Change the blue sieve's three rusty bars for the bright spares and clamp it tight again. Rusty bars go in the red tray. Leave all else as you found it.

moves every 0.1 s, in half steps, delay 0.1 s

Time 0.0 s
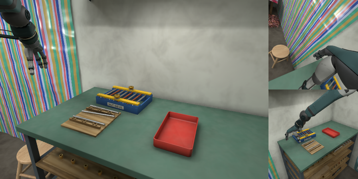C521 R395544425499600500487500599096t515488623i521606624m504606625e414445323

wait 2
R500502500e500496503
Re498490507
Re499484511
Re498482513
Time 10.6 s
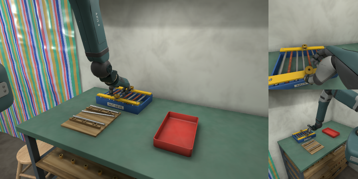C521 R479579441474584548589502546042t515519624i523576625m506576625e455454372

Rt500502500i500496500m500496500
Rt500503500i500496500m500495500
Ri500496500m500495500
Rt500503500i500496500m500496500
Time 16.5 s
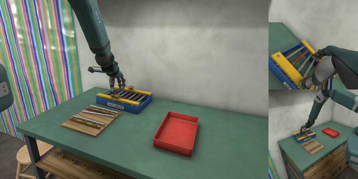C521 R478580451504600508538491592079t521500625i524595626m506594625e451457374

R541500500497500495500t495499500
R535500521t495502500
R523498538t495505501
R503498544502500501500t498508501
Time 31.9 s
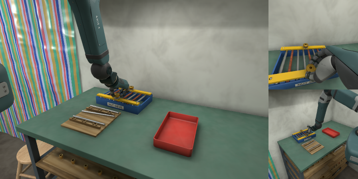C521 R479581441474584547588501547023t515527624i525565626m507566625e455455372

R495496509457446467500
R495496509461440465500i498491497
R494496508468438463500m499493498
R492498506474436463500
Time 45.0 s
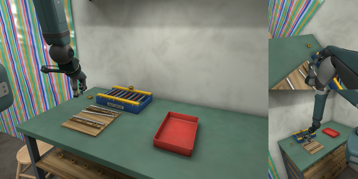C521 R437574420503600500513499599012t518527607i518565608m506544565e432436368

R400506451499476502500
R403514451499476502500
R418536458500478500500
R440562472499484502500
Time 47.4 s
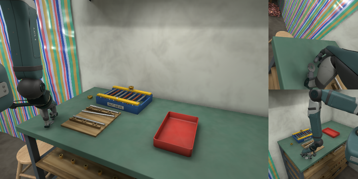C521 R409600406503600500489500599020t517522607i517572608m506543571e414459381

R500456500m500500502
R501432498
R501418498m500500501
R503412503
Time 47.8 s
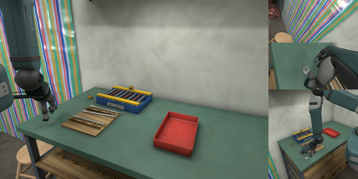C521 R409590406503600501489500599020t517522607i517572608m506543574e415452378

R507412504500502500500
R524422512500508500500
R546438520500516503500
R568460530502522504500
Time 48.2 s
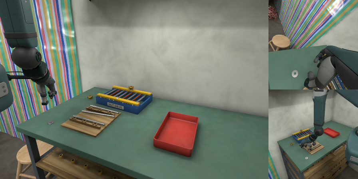C521 R413573407502600501493499600021t517522607i517572608m506544574e417435368

R584482536502526504500
R595496542502528504500
R601500544502530504500
R604500544505530504500
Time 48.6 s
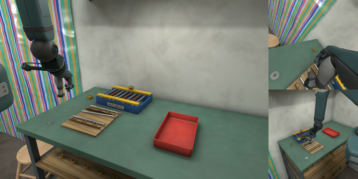C521 R429570415499600502512498599021t517522607i517572608m506544574e426431365

R603500541505528504500
R603500541503526503500
R603500541503526503500
R605498543505526504500
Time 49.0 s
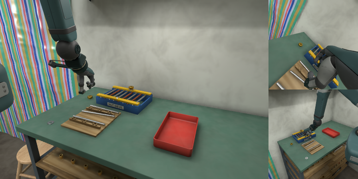C521 R449570424497600504532497595021t517522607i517572608m506544574e437434366

R603500541505524504500
R603500541505522504500
R602500540503522503500
R593512538506520502500
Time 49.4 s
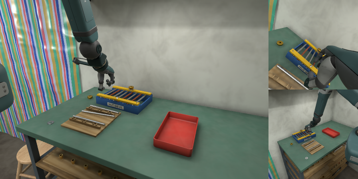C521 R470570433495600507548496588021t517522607i517572608m506544574e446439366

R580534532504516501500
R556552520503510500500
R526558509
R507544501
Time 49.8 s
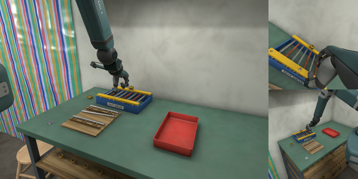C521 R484577439494599510556495583021t517522607i517572608m506544574e454448369

R501520498
R501504498
hold
hold
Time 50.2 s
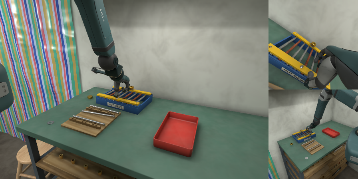C521 R484581439495599510556494583021t517522607i517572608m506544574e455453371

R492506504
R481516510500496500500
R473526514500494500500
R473530514500494500500
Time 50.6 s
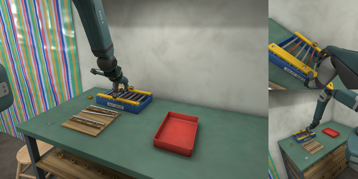C521 R482584440494599510554495584021t517522607i517572608m506544574e455455372

R481528510
R492524506
R499516502
hold
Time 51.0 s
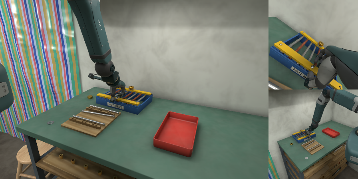C521 R479589442494599510553495585021t517522607i517572608m506544574e454460374

hold
Rt501505500i501495500
hold
Ri501495500
Ri500495500
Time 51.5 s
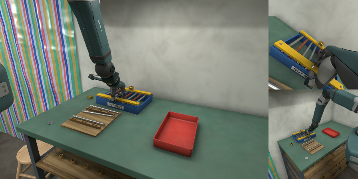C521 R479589442494599510553494585016t517525607i517569608m506544574e454460375

Rt500501500i500495500
Rt500502500i500495500
Rt500503500i501495500
Rt500498500i501495500
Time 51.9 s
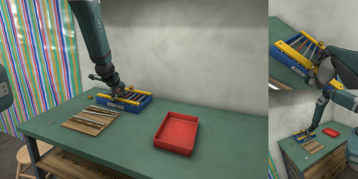C521 R479589442494599510553494585011t517527607i518563608m506544574e454460375

Rt500503498i501496498
Rt501511495i502490494m500500497
Rt502519491i503485490
Rt502519490i503483489m500500497
R499498502t502520490i503481489m500500497
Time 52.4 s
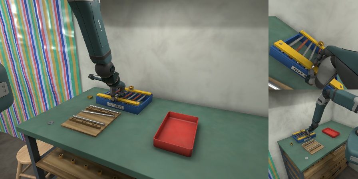C521 R479589442494599510553495585009t517529607i518562608m506544572e454460375

R500492500i504480488m500500497
R499484502m500500497
R499478502t502520489m500500497
R499476502
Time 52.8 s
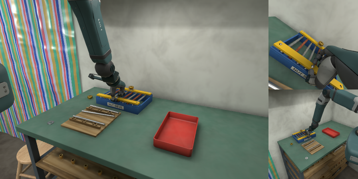C521 R479588442494599510553495585008t517530607i519562609m506544569e454459374

R500472500m500500497
R500468500
R500464500m500500497
R500466500
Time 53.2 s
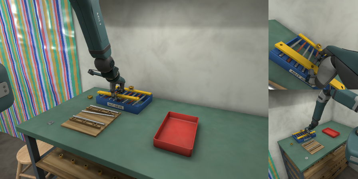C521 R479583442494599510553494585008t518529608i518562609m506544565e453455373

R500478500
Rm500501499
hold
hold
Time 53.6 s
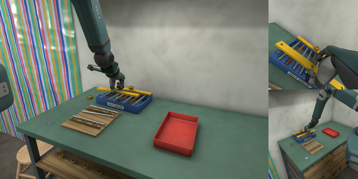C521 R479579442494599510553494585008t518529608i518562609m506544563e452452371

R500470497
R503444487
R510444456498500496500
R515468422497502495500
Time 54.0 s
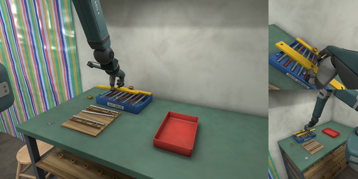C521 R479574441494599510553494585009t518529608i518561609m506545563e452447369

R520486400495502493500
R522494391495504493500
R525498388495504493500
R526498387495506491500
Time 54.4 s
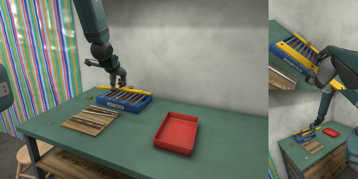C521 R483570423499600508554494584009t518529608i518561609m506545563e454438362

R526500387494506492500
R525500385494508492500
R526500387494510492500
R526498387494510492500
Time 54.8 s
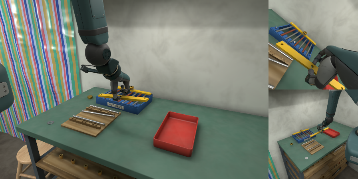C521 R488570400505600504557493582009t518529608i518561609m506545563e459433354

R527500385492512494500
R527502385492514494500
R526516390492514494500
R523536400492514494500
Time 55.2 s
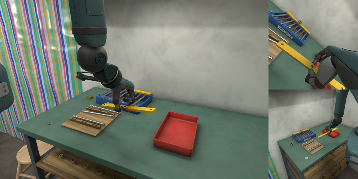C521 R493570377510599500564494577009t518529608i518561609m506545563e466431346

R518560432495510496500
R512578463497506497500
R504582485
R501576493
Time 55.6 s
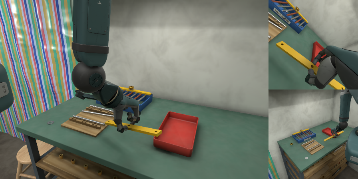C521 R497583362513599495569494572009t518529608i518561609m506545563e479446346

R500566497
R500562500
R500548500
R500530500
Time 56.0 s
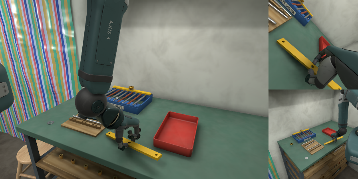C521 R497596362513599495569494572009t519529608i518561609m506545563e484458349

R500512500
R498504499
hold
hold
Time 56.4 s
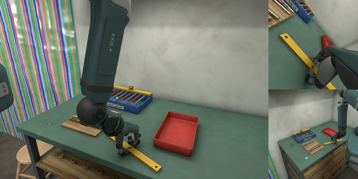C521 R497600362513599495569494572009t519529608i518562609m506545563e485462350

Rt500511495i502489494
R501496498t500500501i500499500
R501474498t500498500i500502500
R501448498t499495500i499504500
R498428499t499491499i499511500m500499503
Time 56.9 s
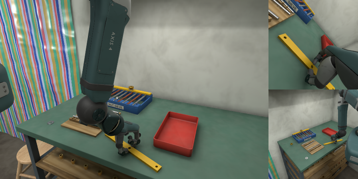C521 R497598362513599495569494572009t519529608i518561609m506545563e484460350

R500418500499500502500t499494499i499509499m500499507
R509416502499502504500t499497499i499506499m500498507
R523420506496504507500m500499507
R547440513493510515500m500500505
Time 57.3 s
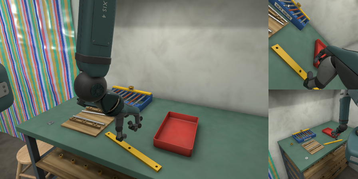C521 R497582362512599495569495572021t518522607i517571608m506543569e478443345

R568460518489514522500t499496500i499506500
R584480520487516525500t498489509i498515513m500501502
R589492521486516527500t499482516i499526518
R589498521487516528500t498472515i499525513
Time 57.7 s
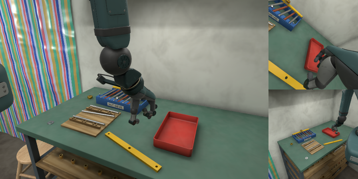C521 R509573365498599488575509566028t517518609i516578612m506543573e474432338

R589500521487516528500t500476508i501514503
R590502520487516528500t500486501i500507498
R589502521487516528500t500495499
R583502519487514525500
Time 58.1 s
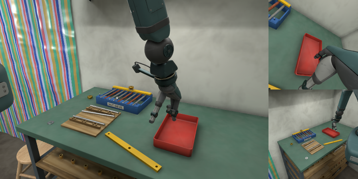C521 R527573369476595480578531555069t516489624i515603625m506544574e480438337

R573500516489510522500
R542500509494506513500
R516500503
hold
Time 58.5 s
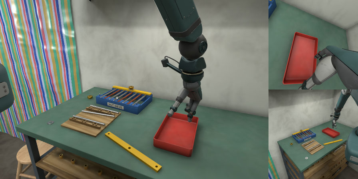C521 R540573373460588475576547546070t516488623i515604624m506544574e487450339

R500498500
R500502500
R498522499500500500500
R498544496500502500500
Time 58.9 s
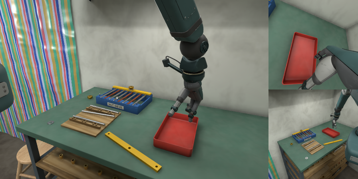C521 R540573373460588475576547546071t516488623i515604624m506544574e487451339

R499556494
R504554493
R510538490500502500500
R517522488500504500500
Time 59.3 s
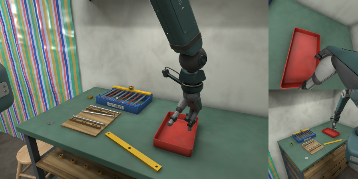C521 R540583372460588476576547545071t516488623i515604624m506544574e490457340

R523510488500506500500
R528504485501506498500
R538500477501508498500i500502499
R550498468500510500500
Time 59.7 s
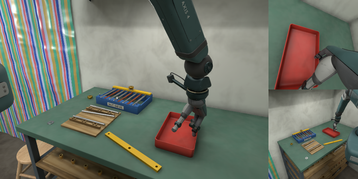C521 R545586369459588477578547542070t516488623i515604624m506544574e492461338

R557498462500510500500
R563500459500512500500
R564500457500512500500
R564500457500512500500i500505498
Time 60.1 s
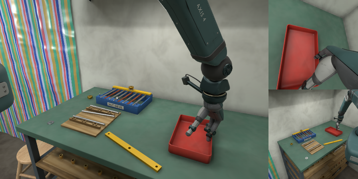C521 R556586362457588480581547536069t515488623i515601625m506544574e496466333

R564500457501512498500i500506498
R564500457501510498500
R562500460500510500500
R553500464500508500500
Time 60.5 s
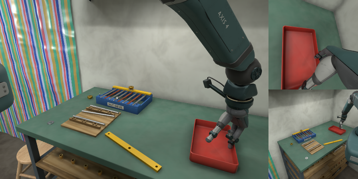C521 R569586354456588484583547529071t515488623i516605624m506544574e500475327

R532500477i499500500
R513500490501502498500
Ri500499500
hold
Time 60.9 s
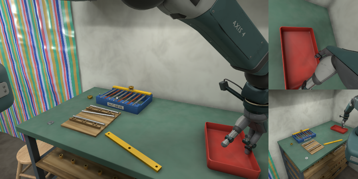C521 R576586349455588486584547526072t515488623i515606623m506544574e502483324

R497498500500500500500
R492494504
R486486507500498500500
R486470507
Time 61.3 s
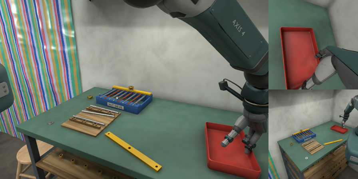C521 R576585349455588486585547526071t515488623i515605623m506544574e502481324

R492454504
R491440508500498500500
R483434517500496500500
R465452539501492498500
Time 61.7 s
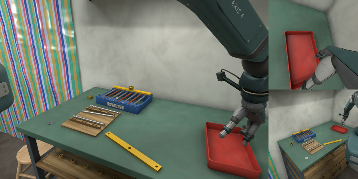C521 R574577350456589485584547527071t515488623i515605623m506544574e500472325

R446476559501486498500
R432494576500482497500
R428498581501482496500
R427500582503482497500
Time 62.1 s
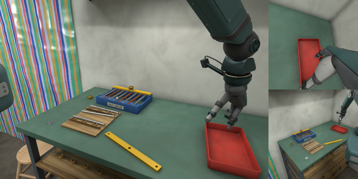C521 R564570361459589482582545535071t515488623i515605623m506544574e495460330

R426502584501480498500
R424502585501480498500
R426502584503480497500
R426500584503480497500
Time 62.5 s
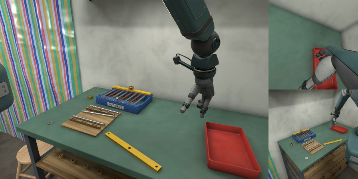C521 R549571378464590478578543546071t515488623i515605623m506544574e489454340

R424500583503480497500
R426500584503478497500
R426502584503478497500
R424502585503480497500
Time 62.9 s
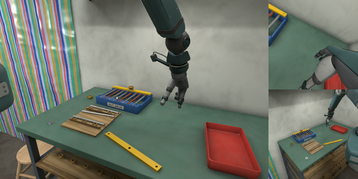C521 R534571394470592474571540558071t515488623i515605623m506544574e481451348

R423502584503480497500
R424500583503480497500
R424500583503480497500
R426502584503480497500
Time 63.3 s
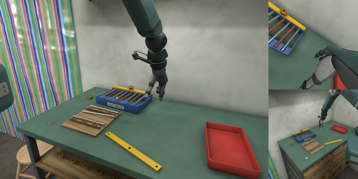C521 R517571413476593472561537570071t515488623i515605623m506544574e471451359

R425504581503480497500
R438514566503484497500
R456520547504488498500
R477516525
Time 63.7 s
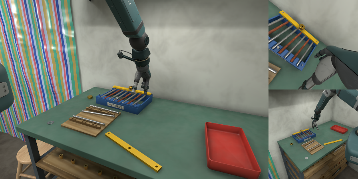C521 R505573427481594471552535578071t515488623i515605623m506544574e465453365

R491506511
hold
hold
hold
